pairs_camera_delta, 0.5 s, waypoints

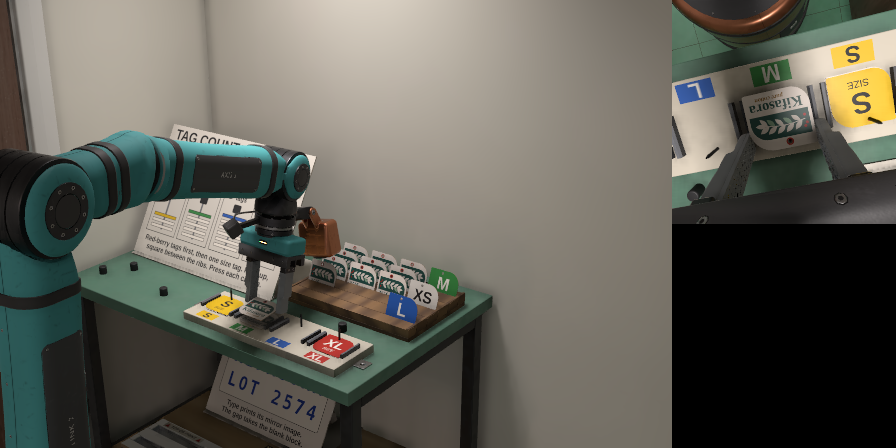R -119 132 1705, -11 97 21, -78 -22 58, 60. Camera 786, -2 -93 -37

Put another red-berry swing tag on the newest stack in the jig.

position x=+0 y=+4 z=+1 grip=+15
